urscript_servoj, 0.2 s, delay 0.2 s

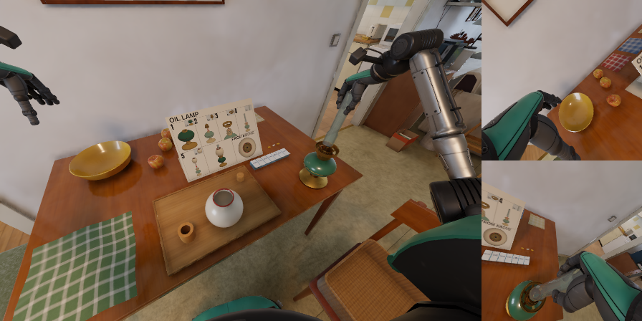R joints 40 55 2 91 46 -92 11, 524 -497 366, 0 0 -100, 97 -24 0, 25, tips 16 27 124, 21 67 125, 4 68 125, -12 62 122, -27 64 109. L joints 80 43 -43 63 54 -81 12, 654 380 401, 0 0 -100, -100 -9 0, 96, tips 15 12 123, 21 -106 124, 4 -106 125, -13 -107 122, -28 -104 102. Torso joints 318. Base. Head -15 41. Camera 105 -23 628, 69 -20 -70, -26 -97 1
servoj([0.6952, 0.9522, 0.0268, 1.5803, 0.8077, -1.6030, 0.1843]) # right
rq_move(189) # right
set_thumb([0.016, 0.027, 0.124]) # right
set_index([0.021, 0.067, 0.125]) # right
set_middle([0.004, 0.068, 0.125]) # right
set_ring([-0.012, 0.062, 0.122]) # right
set_little([-0.027, 0.064, 0.109]) # right
servoj([1.3899, 0.7572, -0.7523, 1.1040, 0.9356, -1.4180, 0.2147]) # left
rq_move(0) # left
set_thumb([0.015, 0.012, 0.123]) # left
set_index([0.021, -0.106, 0.124]) # left
set_middle([0.004, -0.106, 0.125]) # left
set_ring([-0.013, -0.107, 0.122]) # left
set_little([-0.028, -0.104, 0.102]) # left
set_torso([0.318])
set_base([0.000, 0.000, 0.0000])
set_head([-0.2628, 0.7152])

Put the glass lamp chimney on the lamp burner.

servoj([0.6622, 0.9565, 0.0401, 1.5774, 0.8001, -1.5807, 0.1833]) # right
rq_move(228) # right
set_thumb([0.017, 0.046, 0.118]) # right
set_index([0.020, 0.055, 0.122]) # right
set_middle([0.004, 0.060, 0.123]) # right
servoj([1.3899, 0.7575, -0.7526, 1.1051, 0.9351, -1.4184, 0.2154]) # left
set_base([0.000, 0.000, -0.0002])
